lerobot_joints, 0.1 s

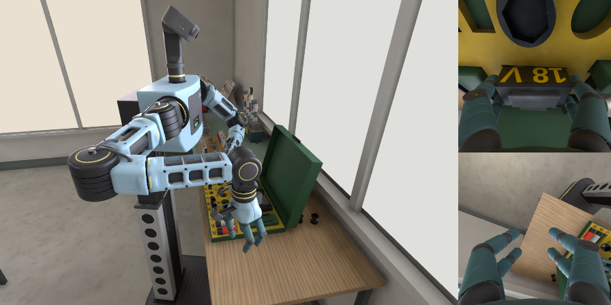R joints 98 105 -102 126 -95 87 72, 329 -426 316, 3 -1 -100, -64 77 -2, 43, tips 19 -30 131, 19 29 131, -19 29 131, -19 -30 131. L joints 46 23 -113 107 11 -83 35, 311 62 59, 46 9 -89, -29 96 -5, 107, tips 19 60 132, 19 -63 132, -19 -58 132, -19 57 132. Torso joints 855. Base. Camera 346 -912 812, -10 89 -45, 99 11 -1
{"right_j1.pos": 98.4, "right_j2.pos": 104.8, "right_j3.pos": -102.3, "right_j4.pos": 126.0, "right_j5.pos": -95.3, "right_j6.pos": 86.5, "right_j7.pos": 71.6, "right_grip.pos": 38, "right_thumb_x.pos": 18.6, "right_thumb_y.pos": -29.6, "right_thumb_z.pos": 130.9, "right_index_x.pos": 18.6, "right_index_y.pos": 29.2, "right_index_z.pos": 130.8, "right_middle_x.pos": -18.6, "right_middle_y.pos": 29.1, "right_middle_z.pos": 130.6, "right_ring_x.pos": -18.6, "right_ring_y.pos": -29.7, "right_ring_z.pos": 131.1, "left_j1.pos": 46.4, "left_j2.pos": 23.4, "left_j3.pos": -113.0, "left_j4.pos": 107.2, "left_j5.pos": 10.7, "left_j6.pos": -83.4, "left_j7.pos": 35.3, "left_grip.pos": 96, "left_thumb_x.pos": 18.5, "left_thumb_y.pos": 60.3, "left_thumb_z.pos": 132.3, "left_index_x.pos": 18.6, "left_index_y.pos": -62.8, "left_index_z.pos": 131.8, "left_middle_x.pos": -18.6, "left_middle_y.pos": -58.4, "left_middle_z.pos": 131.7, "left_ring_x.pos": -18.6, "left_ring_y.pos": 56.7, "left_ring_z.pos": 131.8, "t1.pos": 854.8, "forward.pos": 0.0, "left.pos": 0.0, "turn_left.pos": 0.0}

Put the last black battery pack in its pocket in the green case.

{"right_j1.pos": 98.4, "right_j2.pos": 104.8, "right_j3.pos": -102.3, "right_j4.pos": 126.1, "right_j5.pos": -95.3, "right_j6.pos": 86.5, "right_j7.pos": 71.6, "right_grip.pos": 38, "right_thumb_x.pos": 18.6, "right_thumb_y.pos": -28.9, "right_thumb_z.pos": 130.7, "right_index_x.pos": 18.6, "right_index_y.pos": 29.2, "right_index_z.pos": 130.9, "right_middle_x.pos": -18.6, "right_middle_y.pos": 28.8, "right_middle_z.pos": 130.7, "right_ring_x.pos": -18.6, "right_ring_y.pos": -30.0, "right_ring_z.pos": 131.2, "left_j1.pos": 46.7, "left_j2.pos": 23.0, "left_j3.pos": -112.0, "left_j4.pos": 106.3, "left_j5.pos": 14.0, "left_j6.pos": -83.0, "left_j7.pos": 33.4, "left_grip.pos": 82, "left_thumb_x.pos": 18.5, "left_thumb_y.pos": 33.1, "left_thumb_z.pos": 136.4, "left_index_x.pos": 18.6, "left_index_y.pos": -16.7, "left_index_z.pos": 135.0, "left_middle_x.pos": -18.6, "left_middle_y.pos": -11.4, "left_middle_z.pos": 129.7, "left_ring_x.pos": -18.6, "left_ring_y.pos": 11.3, "left_ring_z.pos": 130.2, "t1.pos": 855.0, "forward.pos": 0.0, "left.pos": 0.2, "turn_left.pos": 0.0}
